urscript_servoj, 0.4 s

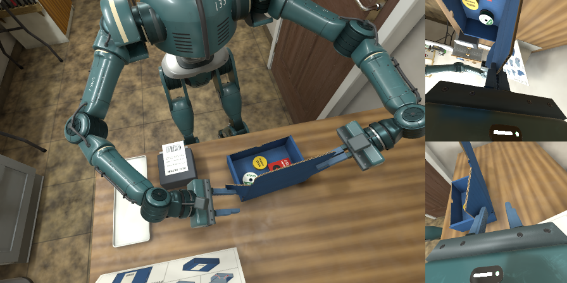R joints 68 37 -68 73 121 -55 117, 592 -80 946, 17 84 -51, 98 -19 1, 39. L joints 78 39 -70 58 133 -79 -77, 587 162 1006, -1 -86 -52, 100 -1 0, 2. Torso joints 362. Base. Camera 691 -132 1544, -44 9 -90, 32 94 -6
servoj([1.1888, 0.6401, -1.1946, 1.2659, 2.1070, -0.9639, 2.0443]) # right
rq_move(164) # right
servoj([1.3600, 0.6822, -1.2240, 1.0207, 2.3141, -1.3809, -1.3382]) # left
rq_move(249) # left
set_torso([0.362])
set_base([0.000, 0.000, 0.0000])

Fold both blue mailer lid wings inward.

servoj([1.1985, 0.5394, -1.1949, 1.2226, 2.1188, -1.0530, 1.9876]) # right
rq_move(152) # right
servoj([1.3561, 0.6904, -1.2229, 1.0395, 2.3118, -1.3537, -1.3264]) # left
rq_move(254) # left
set_base([0.000, 0.000, -0.0002])
